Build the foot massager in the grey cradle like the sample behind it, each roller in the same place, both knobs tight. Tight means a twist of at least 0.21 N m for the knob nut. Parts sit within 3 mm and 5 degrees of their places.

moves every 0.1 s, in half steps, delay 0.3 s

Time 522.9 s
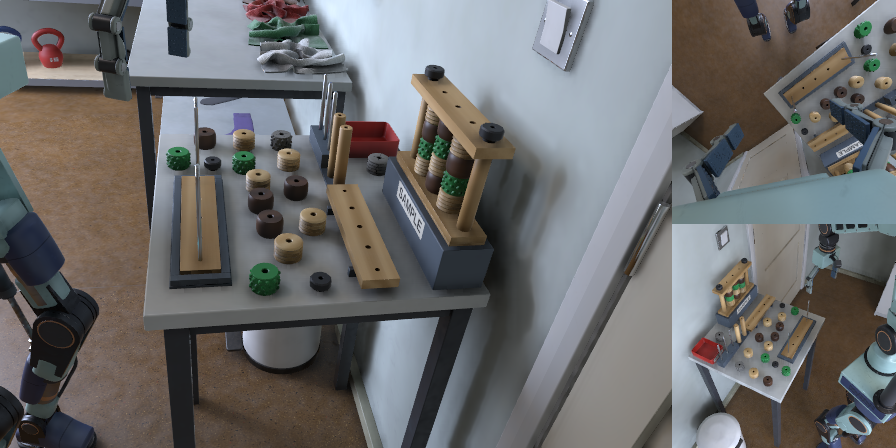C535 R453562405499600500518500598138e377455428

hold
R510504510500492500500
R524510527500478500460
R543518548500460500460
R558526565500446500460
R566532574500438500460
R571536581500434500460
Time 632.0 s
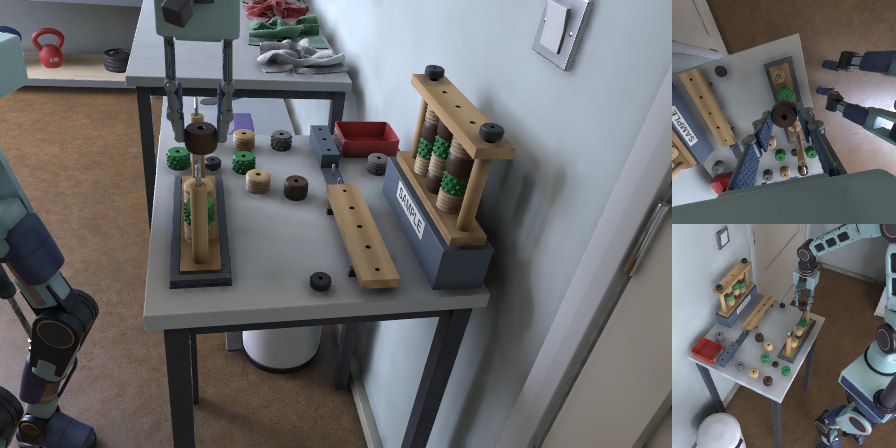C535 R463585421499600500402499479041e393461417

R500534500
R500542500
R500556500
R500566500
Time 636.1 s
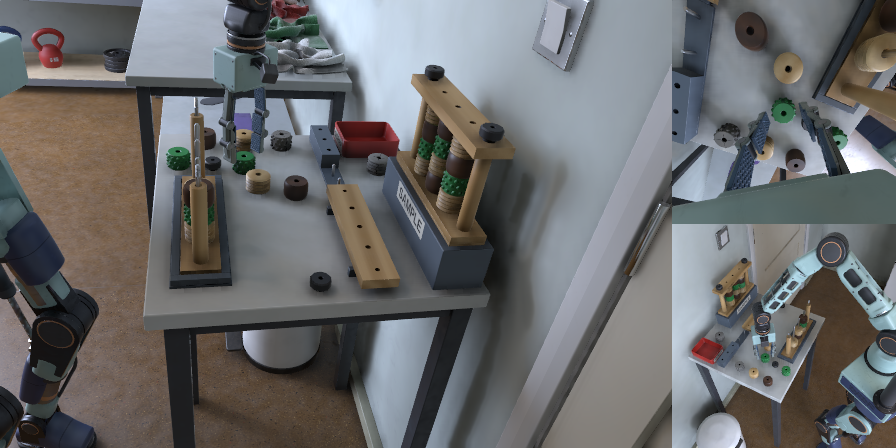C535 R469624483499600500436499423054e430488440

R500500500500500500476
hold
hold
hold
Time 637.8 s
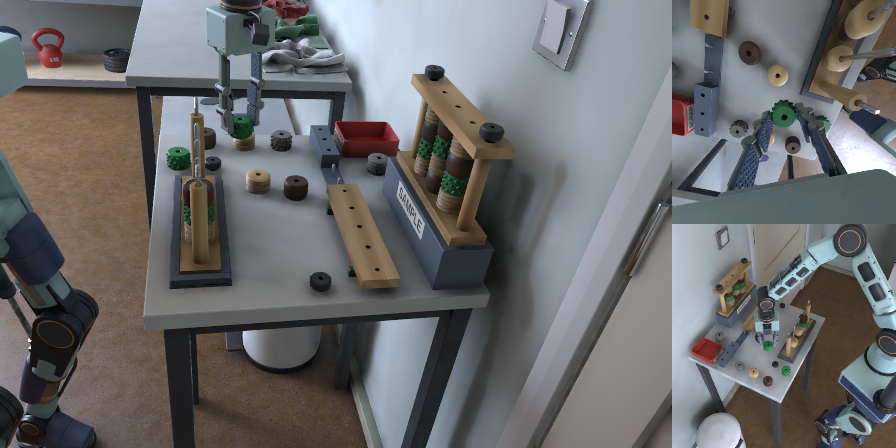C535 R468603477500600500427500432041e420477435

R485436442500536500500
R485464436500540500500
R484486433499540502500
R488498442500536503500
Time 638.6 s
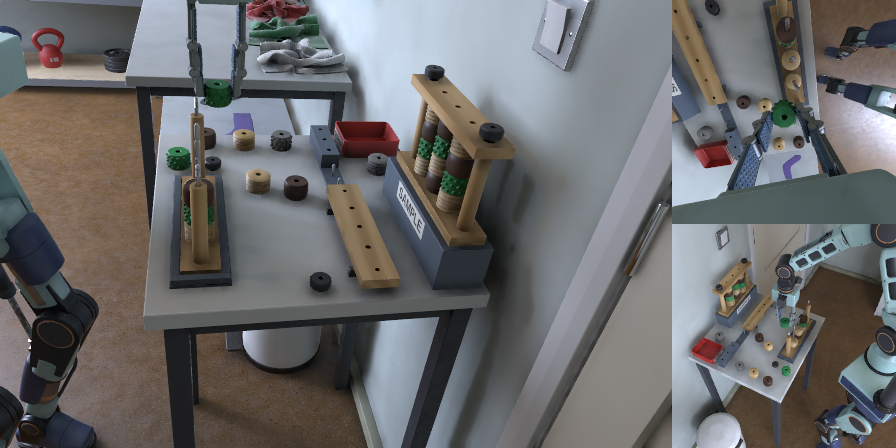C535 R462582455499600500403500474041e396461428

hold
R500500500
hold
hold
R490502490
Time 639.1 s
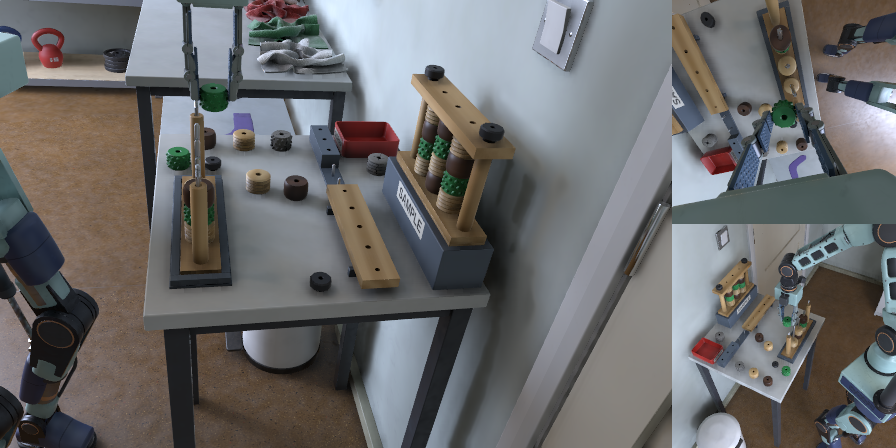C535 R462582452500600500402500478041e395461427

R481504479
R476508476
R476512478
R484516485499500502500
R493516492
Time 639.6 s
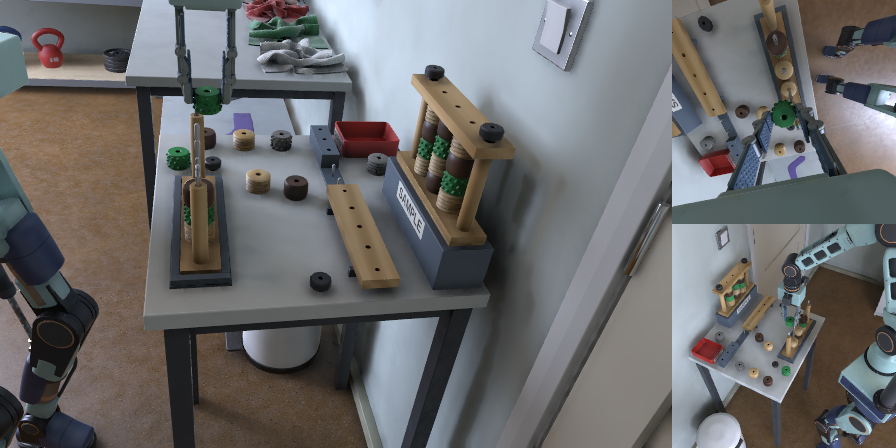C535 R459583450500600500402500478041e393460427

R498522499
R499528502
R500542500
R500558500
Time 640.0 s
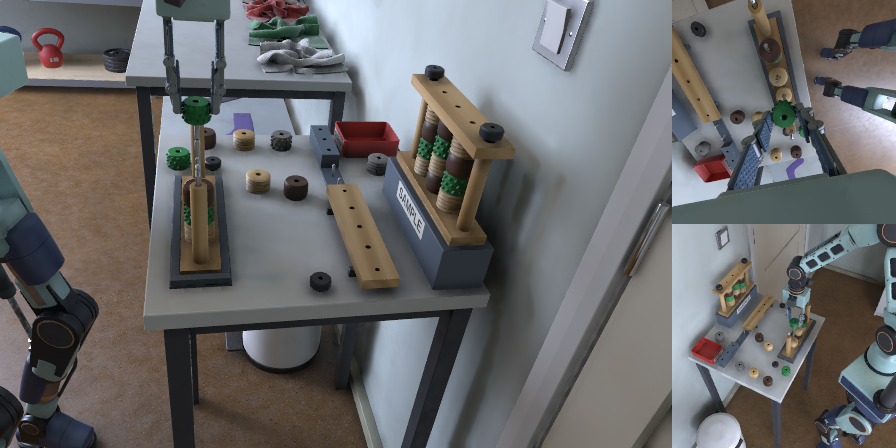C535 R456587447499600500402499478041e392460426

R500582500
R500594500
R500582500
R500560500500500497513
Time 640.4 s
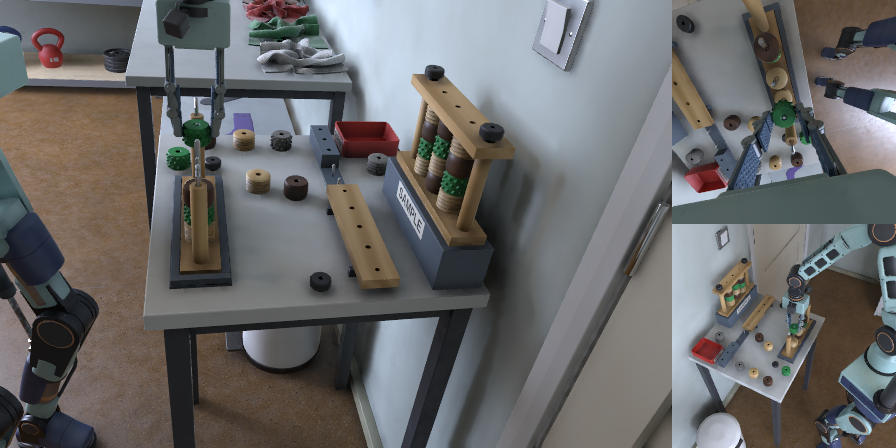C535 R456598447499600500402499478041e399463425

R498530499
hold
hold
hold
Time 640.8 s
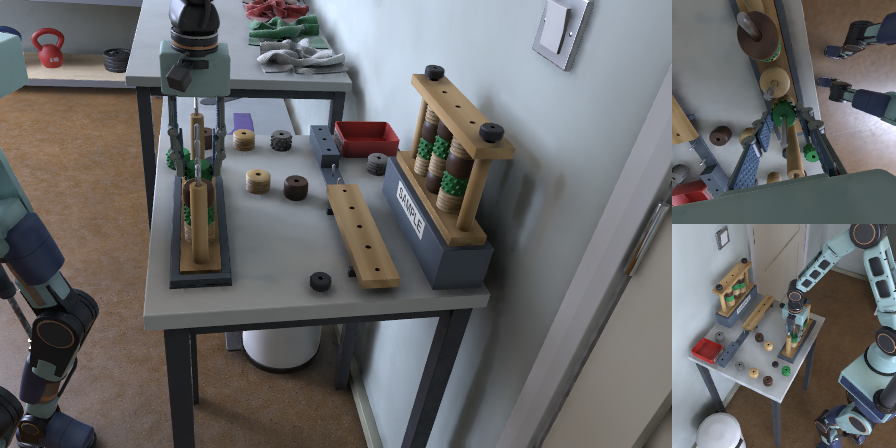C535 R456614447499600500402499478045e411470425

hold
R500474500
R499446502
R497420507
R493410515
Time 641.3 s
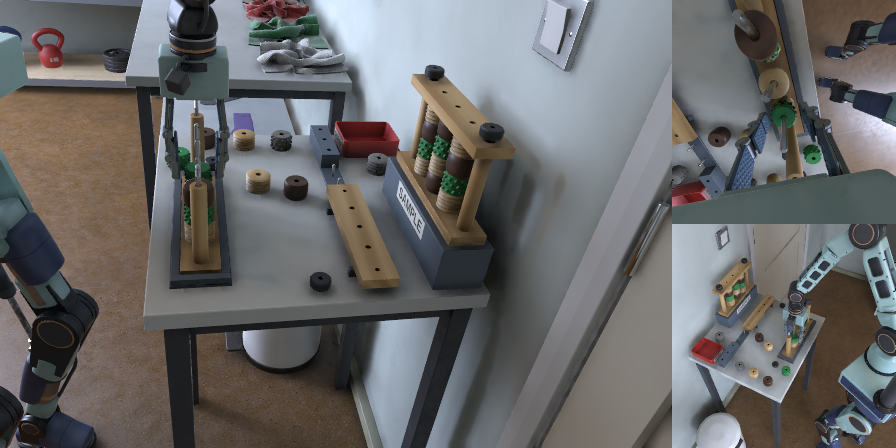C535 R456614447500600500402500478054e412471425

R487406528
R480414540
R474432551
R471452559
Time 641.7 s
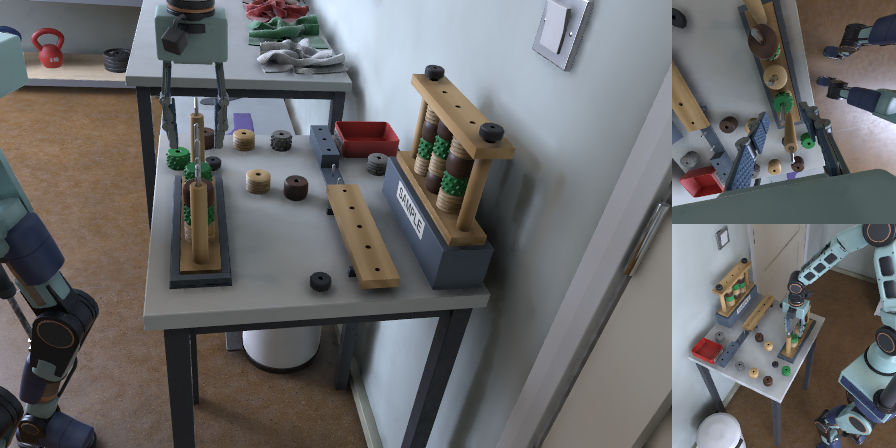C535 R455598448500600500402500478054e400463426

R468482564
R468512564
R470542566
R470564563
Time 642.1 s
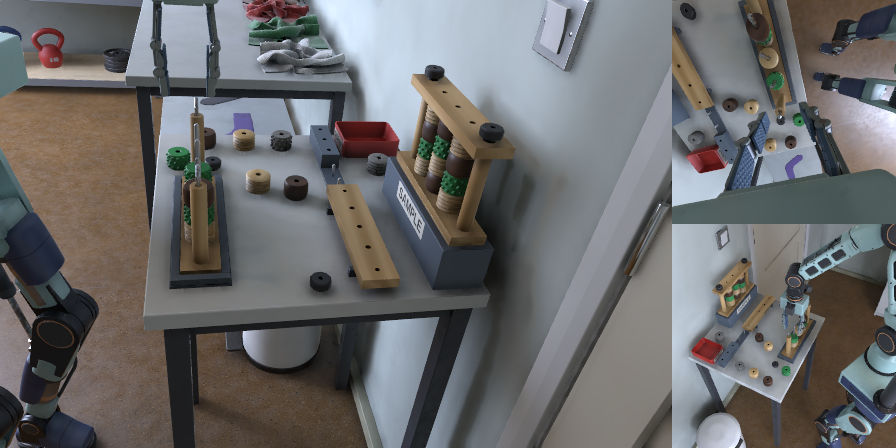C535 R451584457500600500402500478054e387457431

R473578555
R476586545
R484590533
R488590524
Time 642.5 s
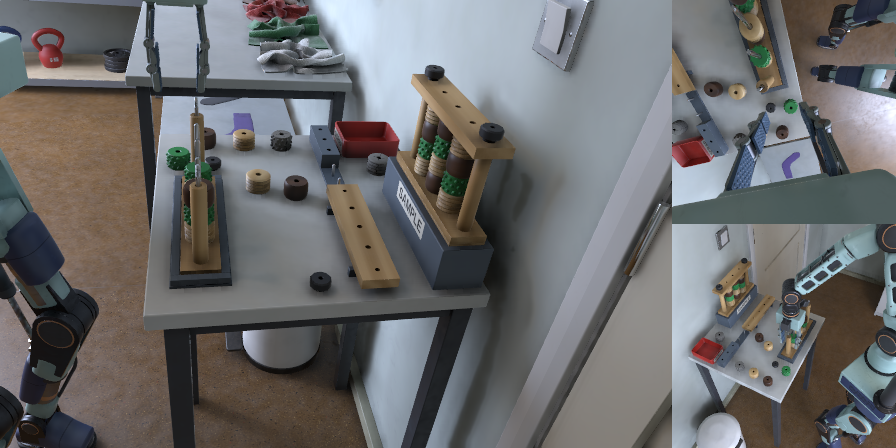C535 R443590473500600499402500478054e393459435

R494572511
R497550503
R500526500
R500510500
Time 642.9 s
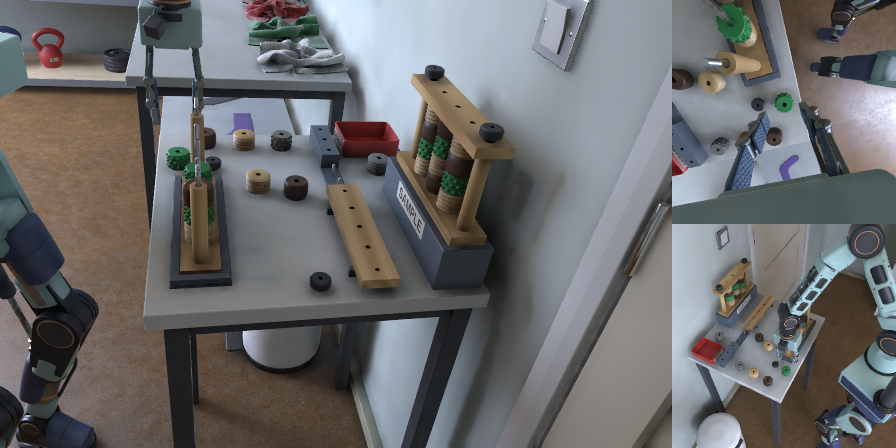C535 R439610481499600500402499478054e408467443

hold
hold
hold
R501520498
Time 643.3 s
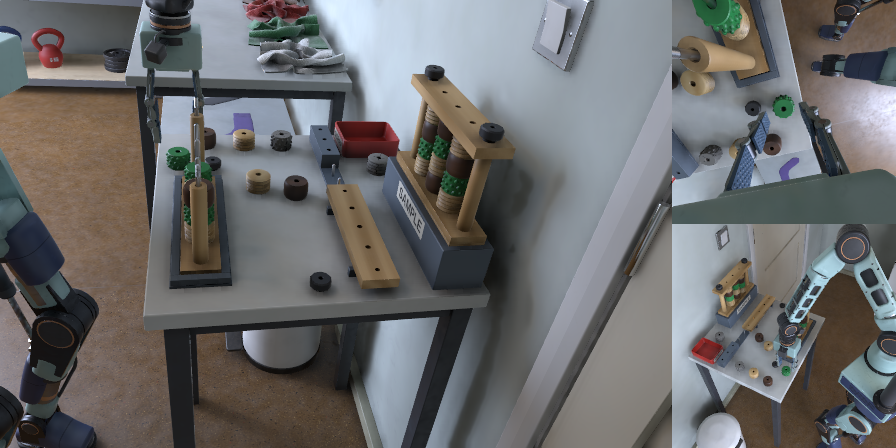C535 R439617481500600500402500478054e412471446

R501538498
R502544501
R501536498
R500520500
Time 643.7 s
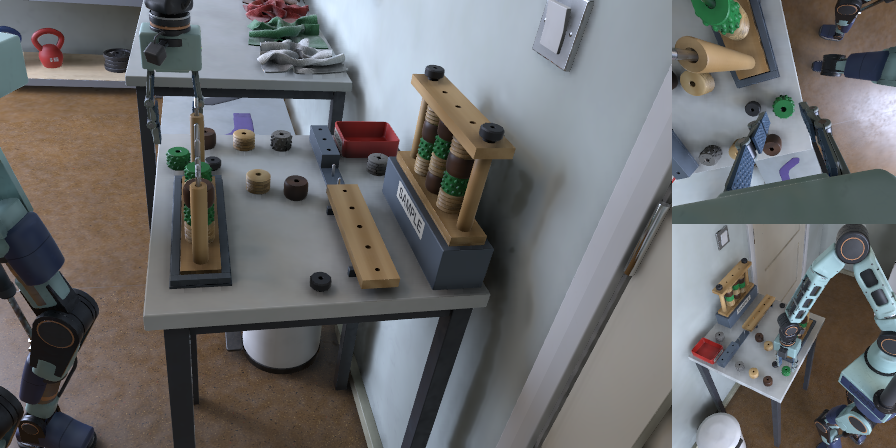C535 R439619481500600500402500478054e413472447

R500506500
hold
R500500500500500500476
hold
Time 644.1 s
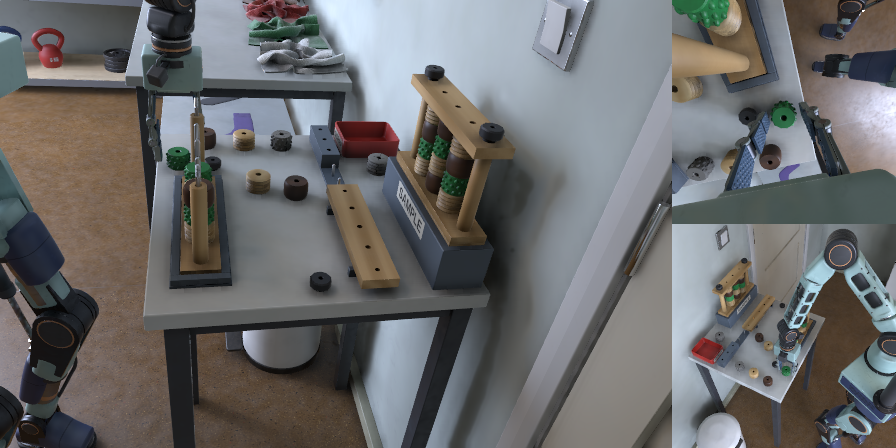C535 R439626481499600500402499478054e418477451

hold
hold
hold
hold
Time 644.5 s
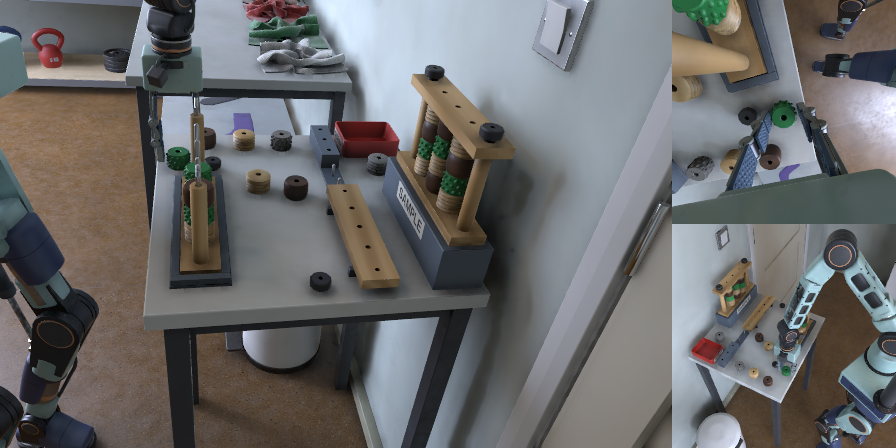C535 R439627481500600500402500478042e418477451

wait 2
R500470500
R500438500
R501412496
R505400491
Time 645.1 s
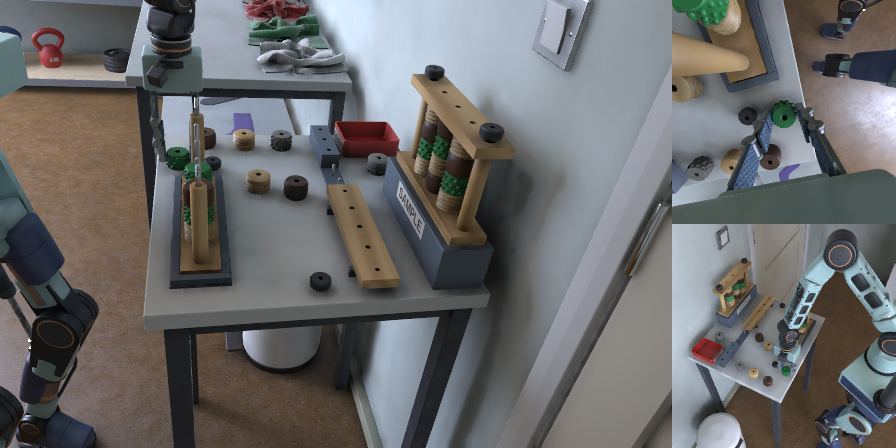C535 R439627481500600500402500478041e418477451

R508392483
R513396474
R520400465
R527402457
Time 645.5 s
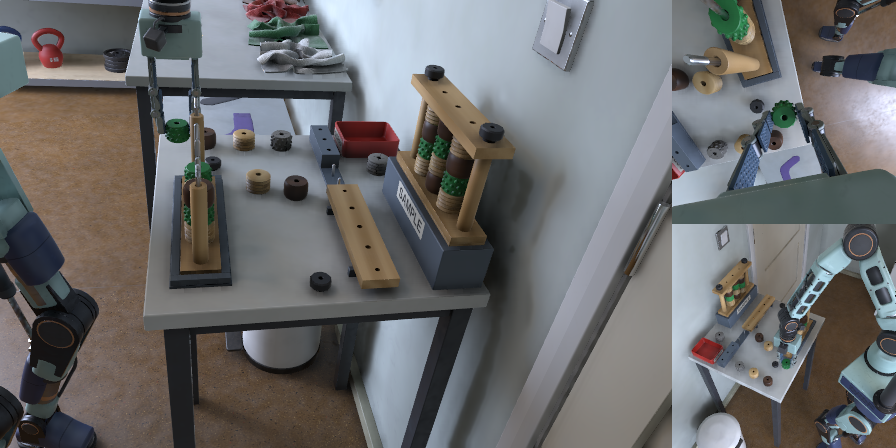C535 R440609480500600500402500478041e407467442

R534416445
R543434432
R551462418
R555488410
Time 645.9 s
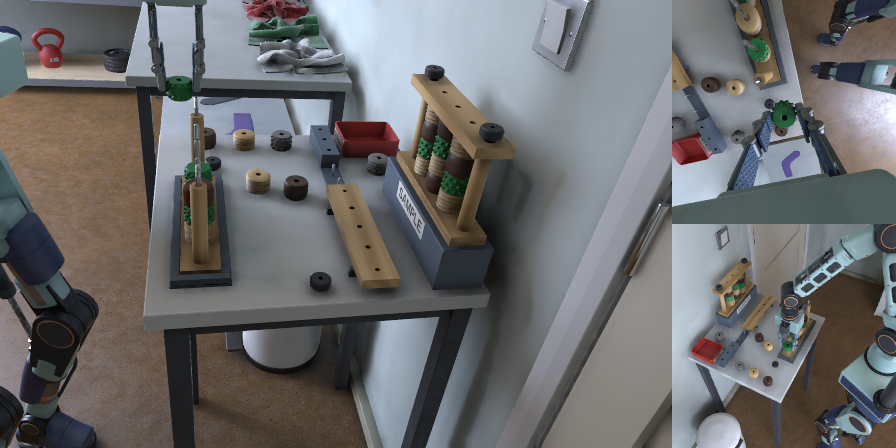C535 R444587473500600500402500478041e390458435

R556512409
R553522412
R542522429
R530516450
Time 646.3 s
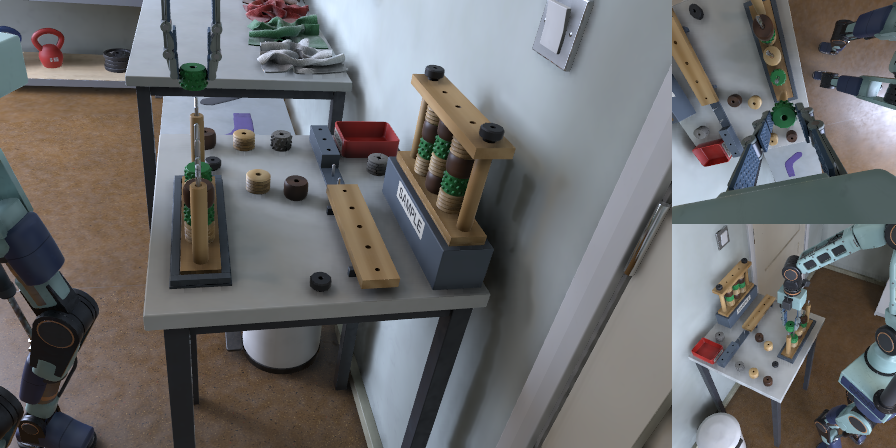C535 R454578456499600501402499478041e387457430

R517510473
R508504491
R501500498
hold
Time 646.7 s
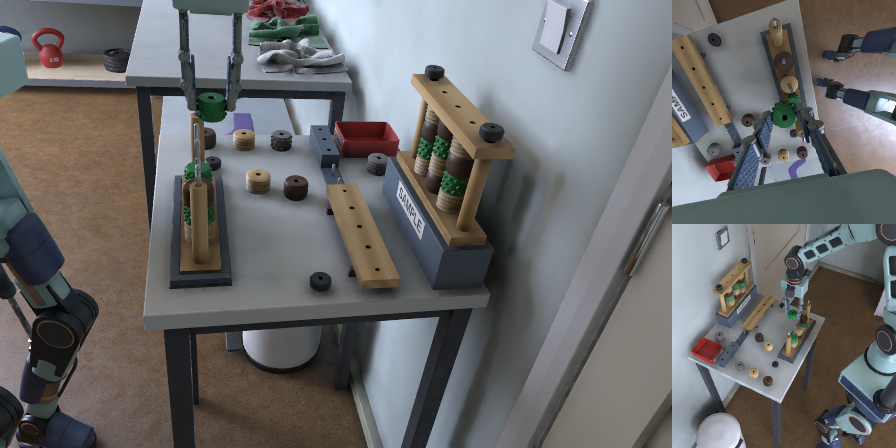C535 R464582440499600501402499478041e394461423

hold
hold
R489502491
R479506481
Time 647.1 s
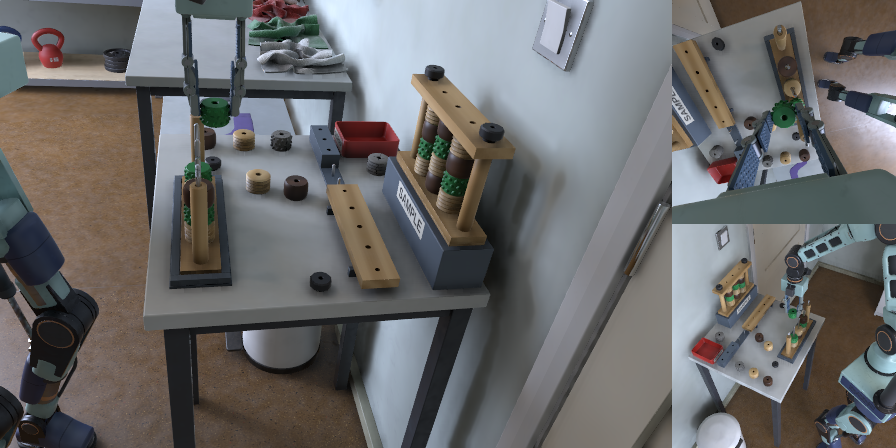C535 R465582439500600500402500478041e395461422

R476508476
R476512478
R486514486
R492518494
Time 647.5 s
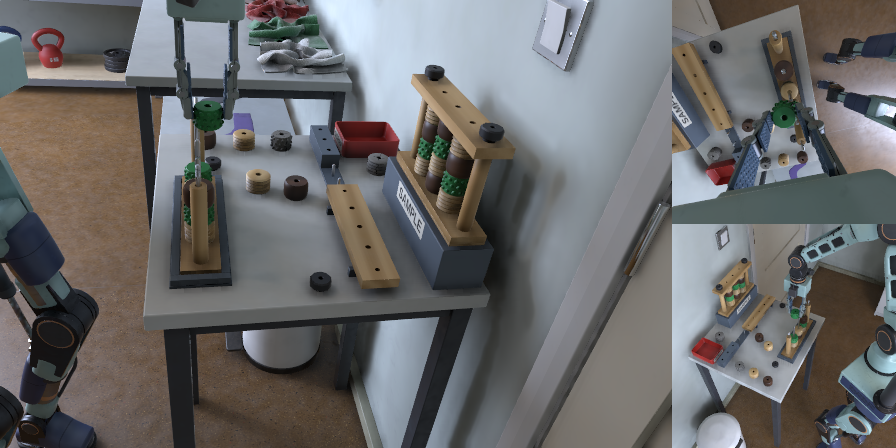C535 R462583436500600500402500478041e393461422

R497522497
R500528500
R500534500
R500544500
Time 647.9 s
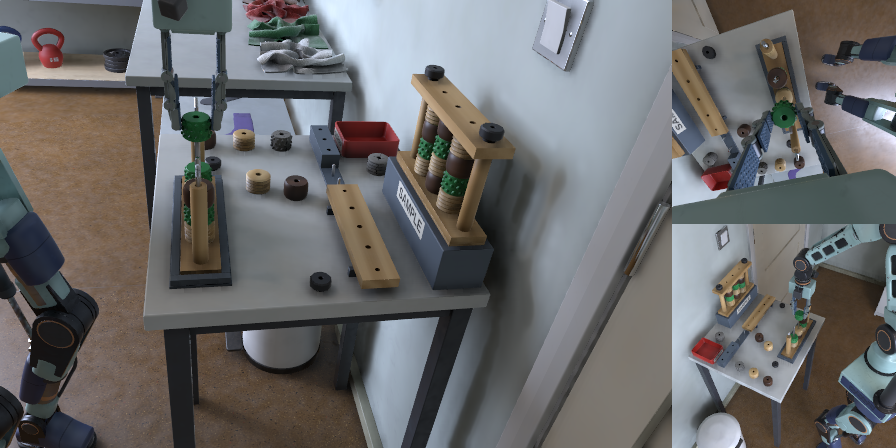C535 R459587434500600500402500478041e392460421

R500556500
R502564501
R500556500
R500538500500500500513
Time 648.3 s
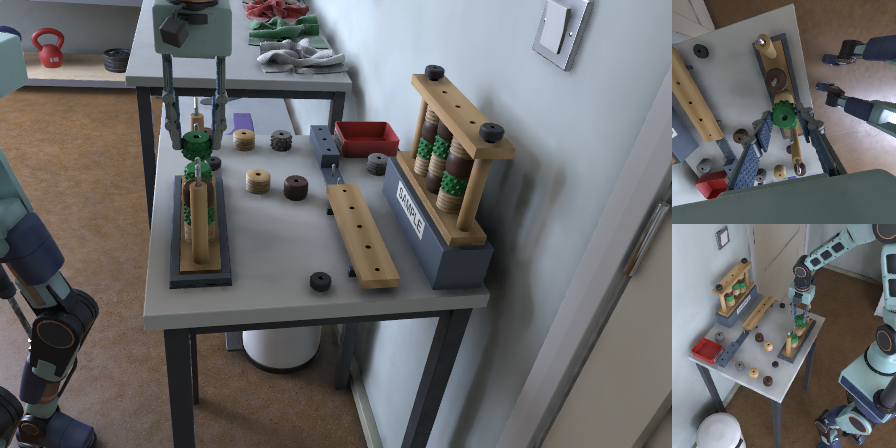C535 R459595434499600500402499478041e397463420

R498520499
hold
hold
hold
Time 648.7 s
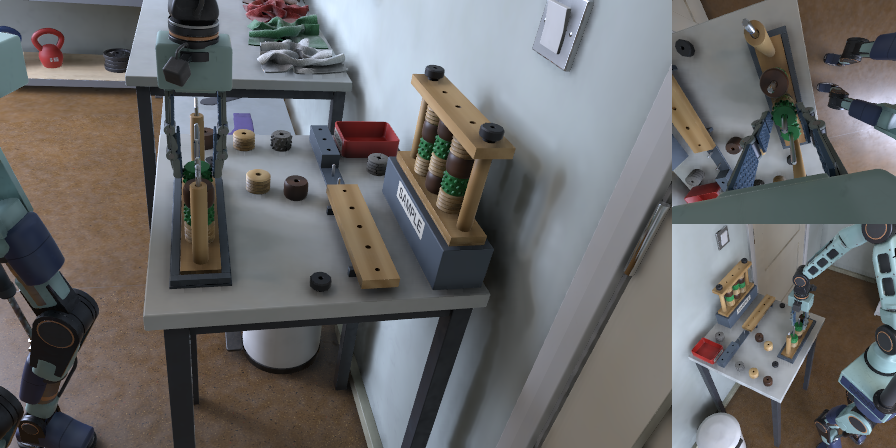C535 R459606434499600500402499478048e405468418

hold
R500472500
R502442501
R506420505
R513418513500498500500
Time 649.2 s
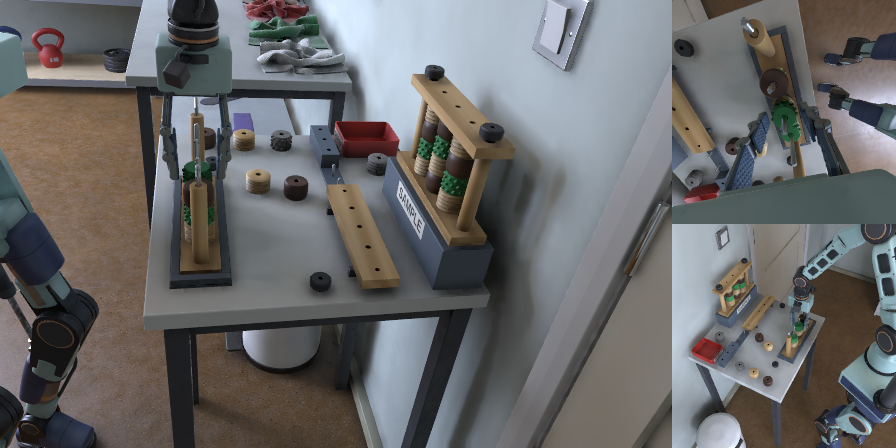C535 R459606434499600500402499478054e406468418

R527438524
R539468534502496501497
R558500549502494501500
R567526560500492500500
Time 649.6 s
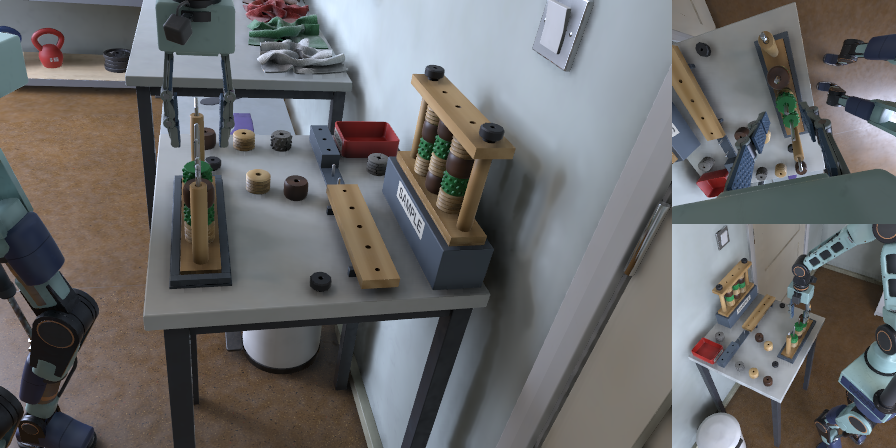C535 R460591435500600500402500478054e396462421

R569546564500492500500
R566556558500494500500
R562564553498494499500
R560570553500494497500
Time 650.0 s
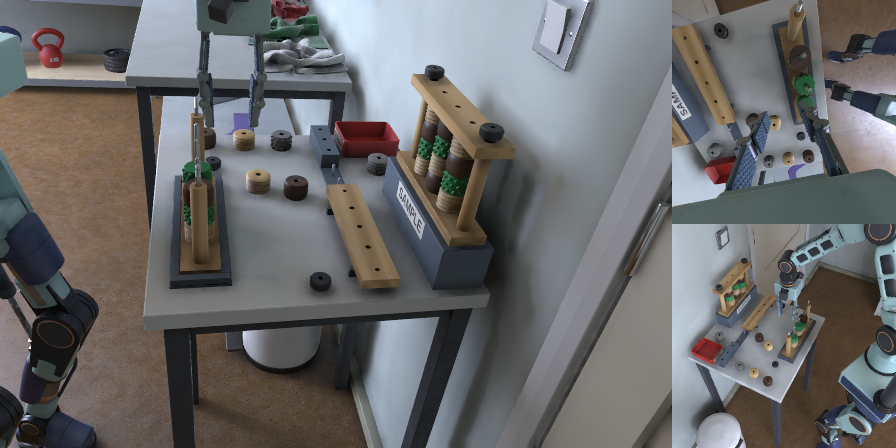C535 R472589445499600500403499474051e405467422

R557574551500494497500
R553574548500494497500
R541564536
R525548520503498497500
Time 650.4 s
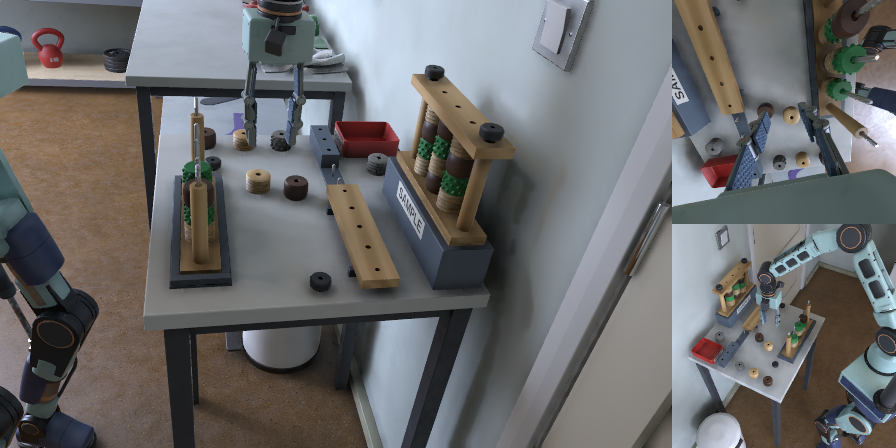C535 R485603457498600500405498469051e423480427

R512526507503498497500
R506510502
hold
hold
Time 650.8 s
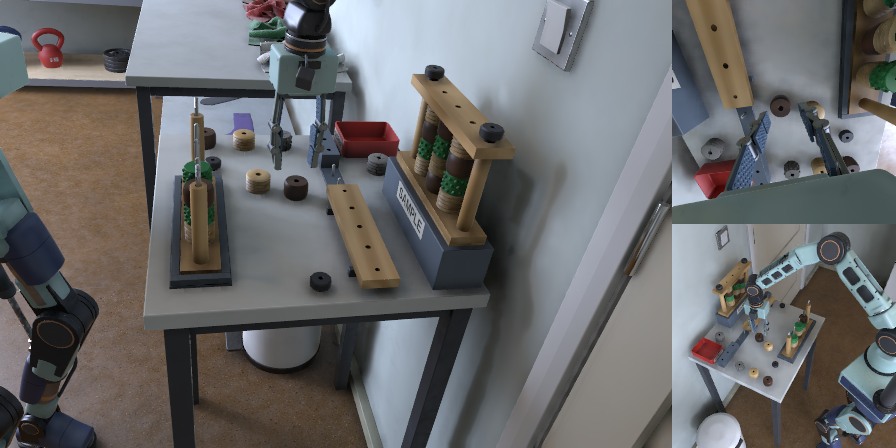C535 R494616465499600500406499466051e433493432

hold
R500520500
R500540500
R500546500
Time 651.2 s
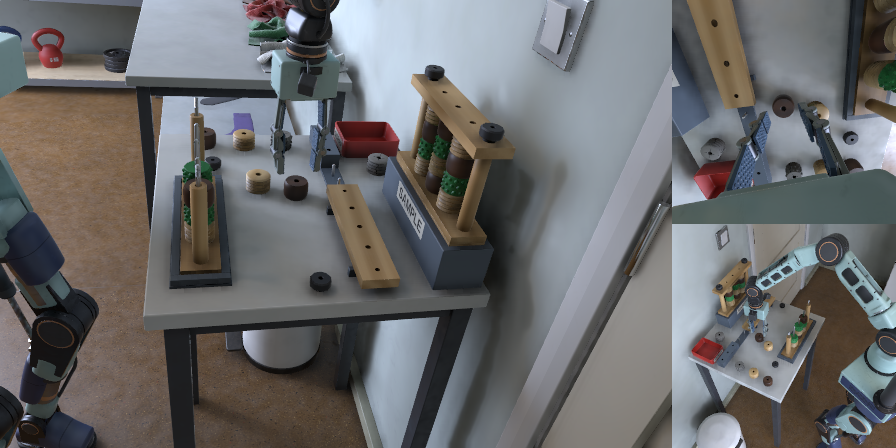C535 R495617466499600500406500466051e434494432

R500536500
R500520500
R500508500
hold
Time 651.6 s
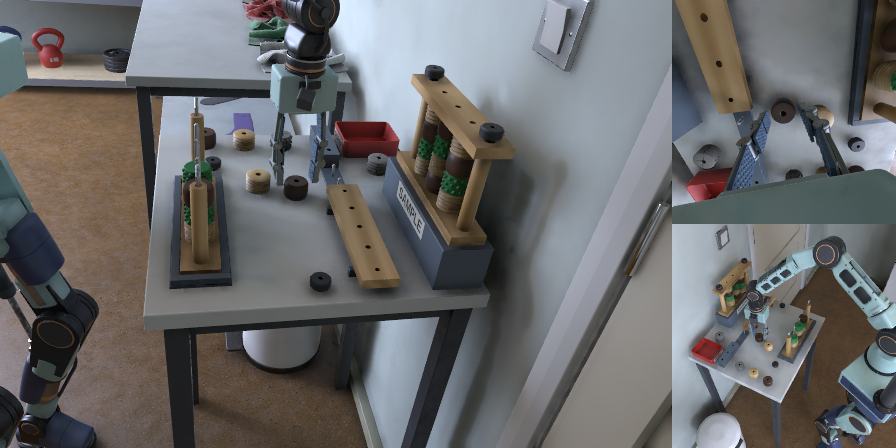C535 R495624465499600500406499466051e436497433

R500500500500500500479
hold
hold
hold
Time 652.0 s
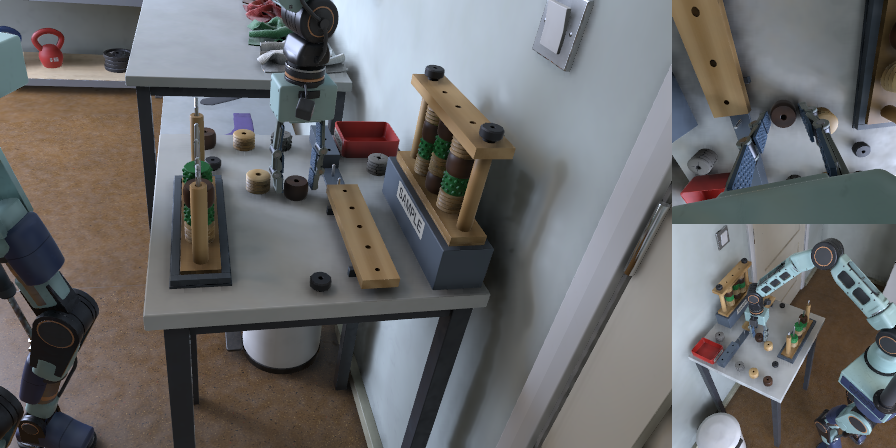C535 R495627465500600500406500466051e437499433

hold
hold
R494474498
R487446494500502500500
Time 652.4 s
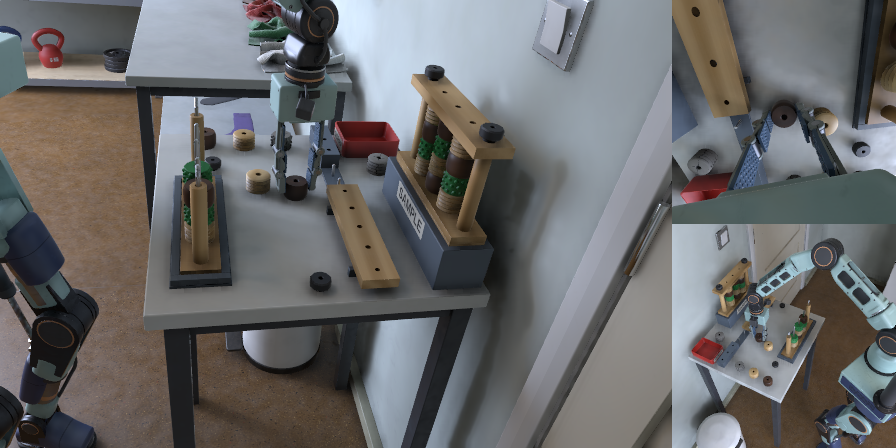C535 R495627465500600500406500466041e437499433

R470422489500504500500
R455416482499504502500
R446416477499506502500
R439418477502508501500
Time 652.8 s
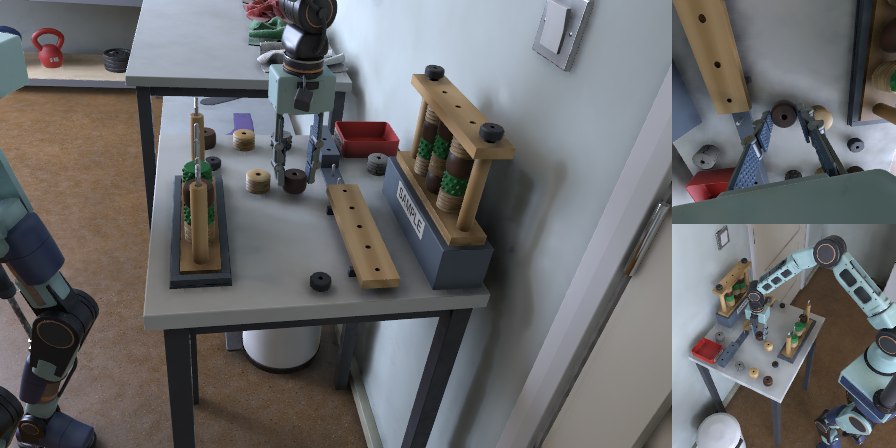C535 R494621465500600500406500467041e434495432

R433422474500508503500
R430426472500508503500
R427428472500508503500
R430434472500508503500
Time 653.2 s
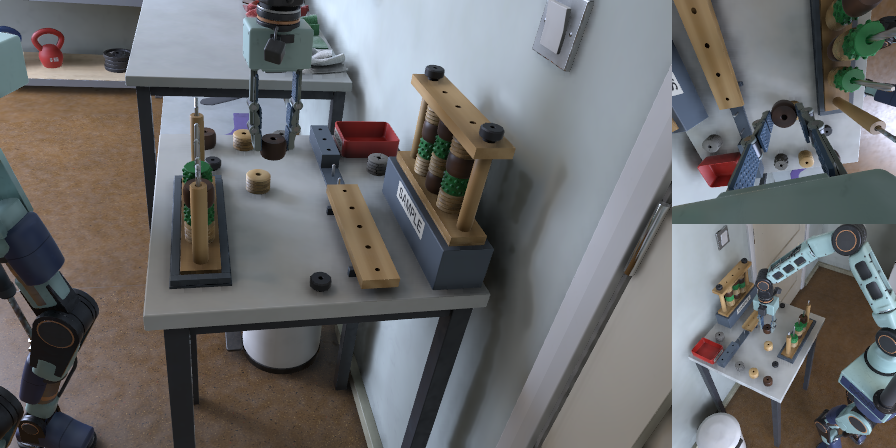C535 R482603461501600500404501471041e421478428

R444450478500506503500
R461466484499504502500
R479482491499502502500
R493492497
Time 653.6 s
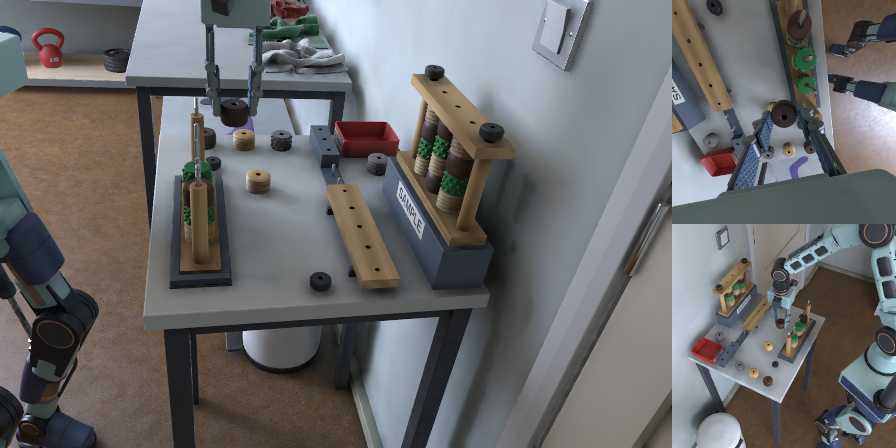C535 R467587454500600501403501477041e402464426

R498498499
hold
hold
R491502492
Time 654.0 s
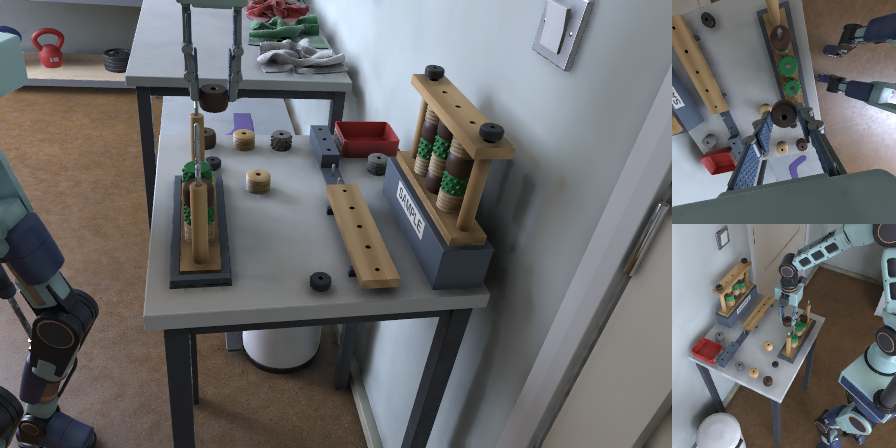C535 R462583452500600500402500478041e395461427

R481506482
R475508477
R476510478
R486514486
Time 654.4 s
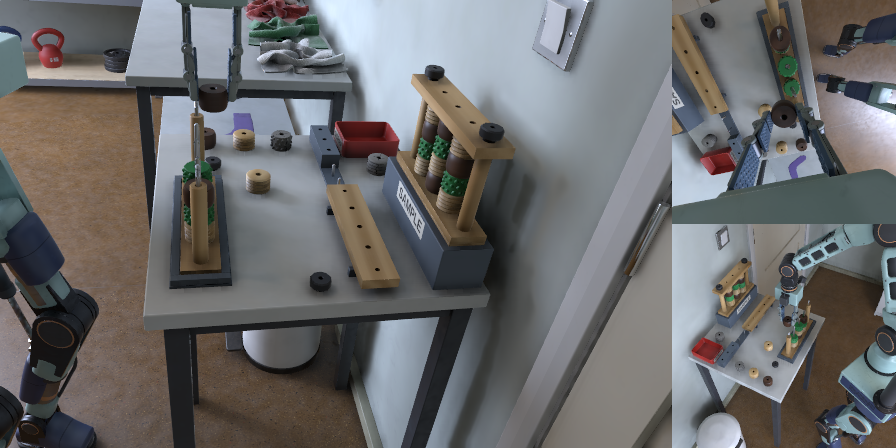C535 R461583452500600500402500478041e395460427

R493518492
R498524496
R500528500
R499534502
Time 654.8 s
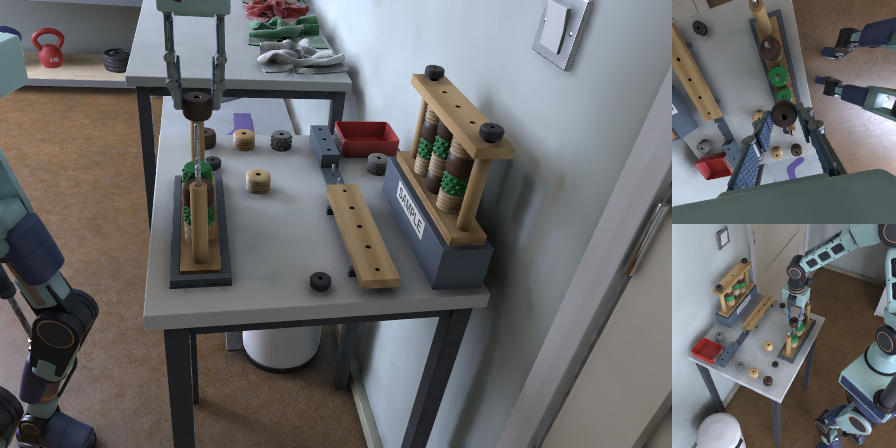C535 R456585447500600500402500478041e391459426

R499542502
R500556500
R500564500
R500556500
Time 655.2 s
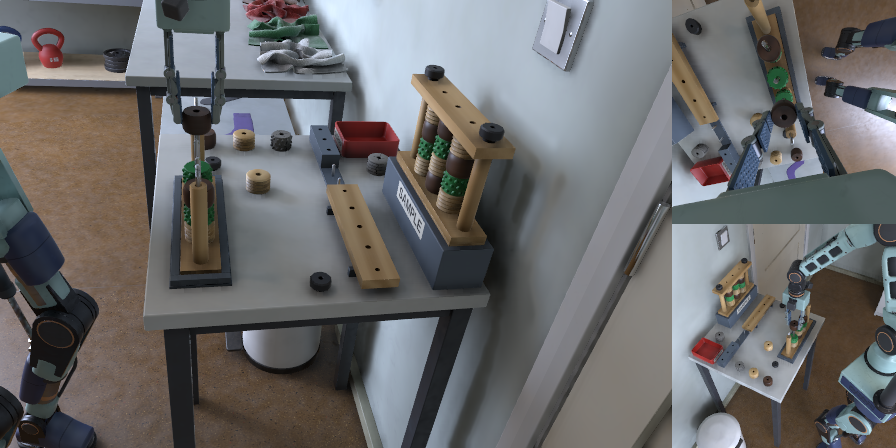C535 R456591447499600500402499478041e395461425

R500538500500500500513
R500518500
R500506500
hold
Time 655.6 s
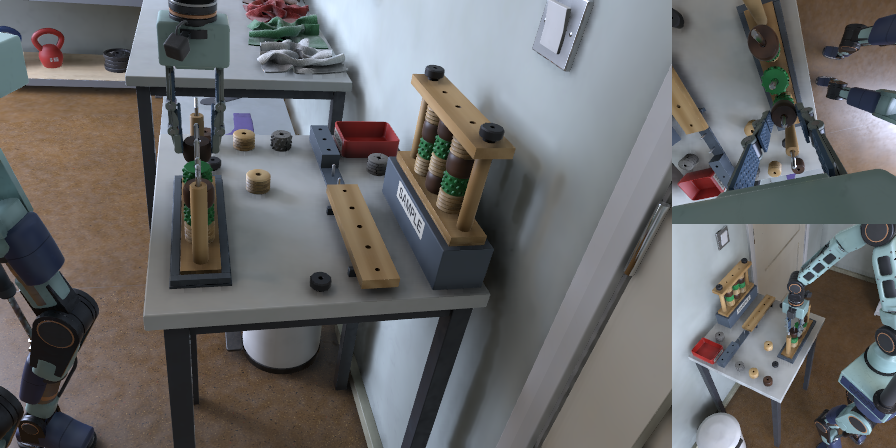C535 R456604447499600500402499478041e405466425

hold
hold
R500472503
R498446509
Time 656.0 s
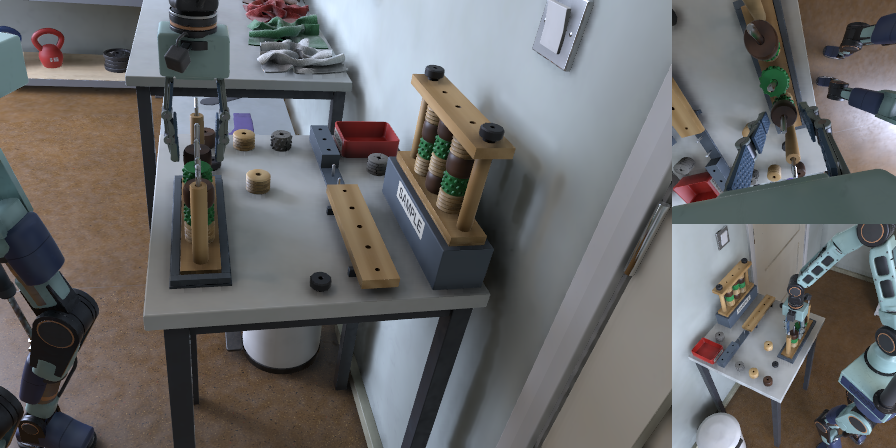C535 R456606447499600500402499478054e407467425

R495432525
R493436543500500500497
R490452569
R485474586
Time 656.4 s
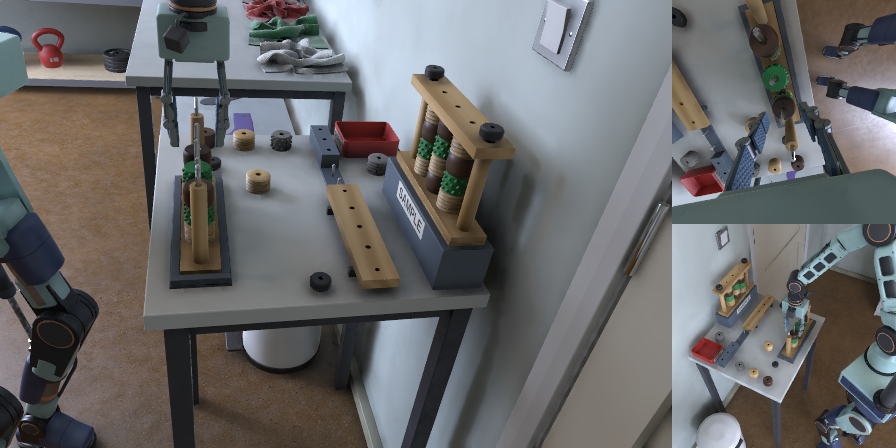C535 R456599449499600500402500479054e402465425

R486498594
R485518598
R484538595
R486550587
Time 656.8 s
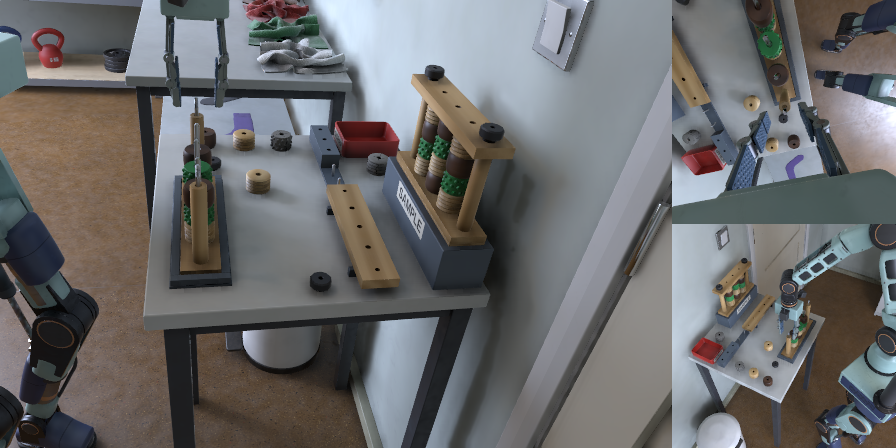C535 R453590464500600500402500478051e396461431

R487558582
R487564580
R487568577
R488568572
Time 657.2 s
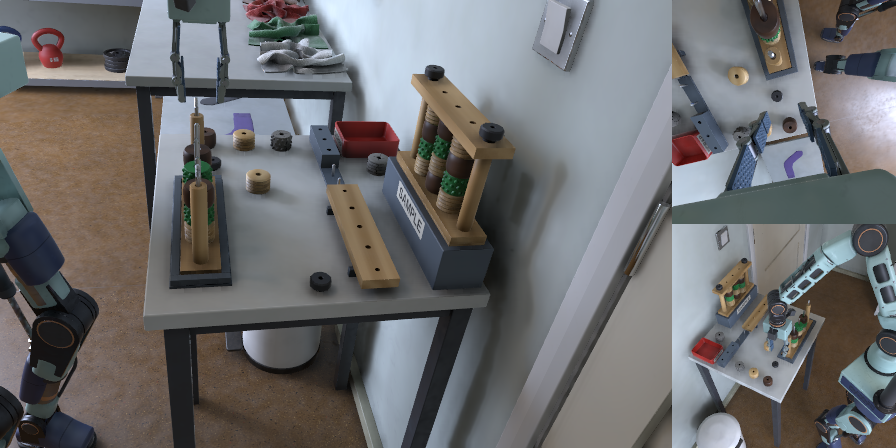C535 R450599484499600500402499478051e405465440

R492556555
R495540535
R497522516
R498508506
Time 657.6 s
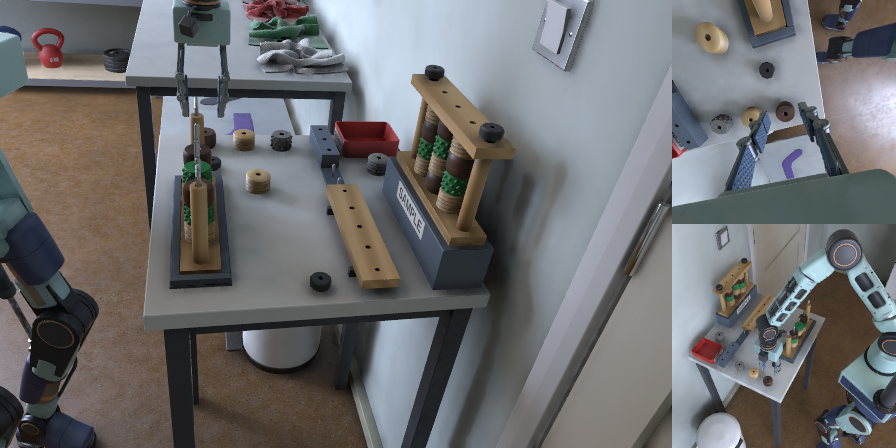C535 R448613500499600500402499478051e415475452

hold
R500500500
hold
hold
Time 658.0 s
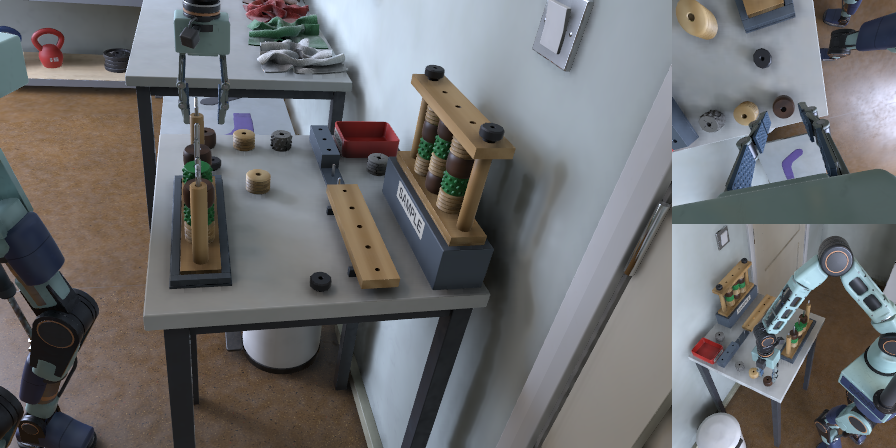C535 R447617504499600500402499478051e418479457

hold
R500518500
R500538500
R500544500
R500536500
R500522500
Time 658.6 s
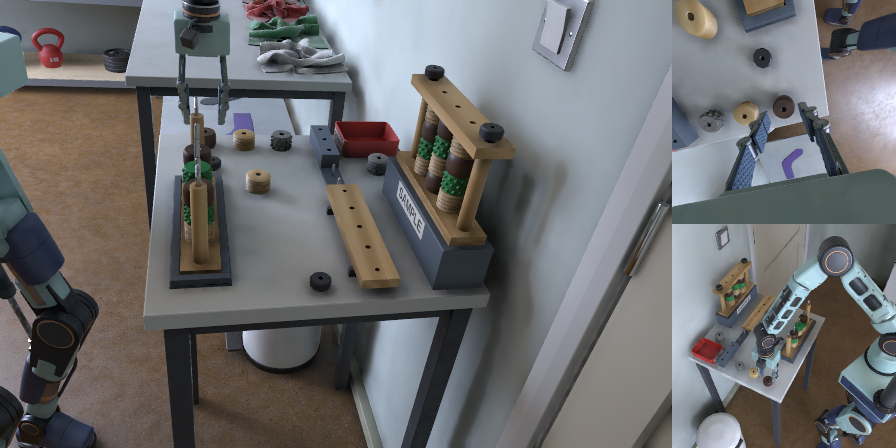C535 R447619504500600500402500478051e419479458

hold
hold
R500498500498500499479
R500500500
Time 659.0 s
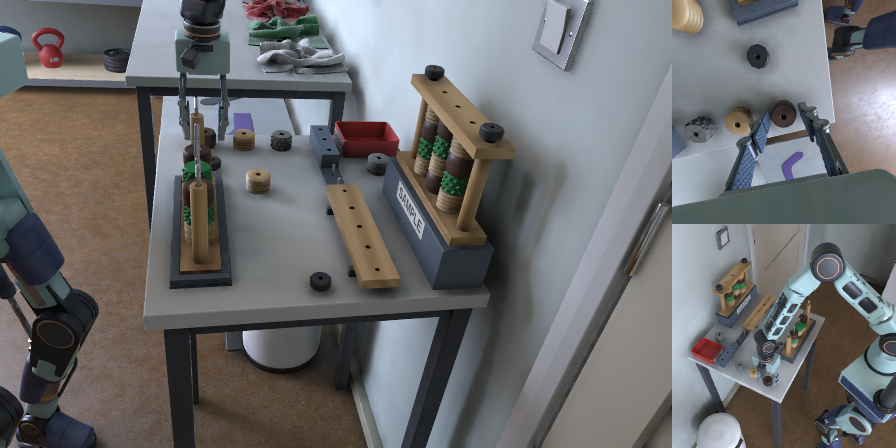C535 R447627504499600500402499478051e422484461

R500500500500500500500
hold
hold
hold
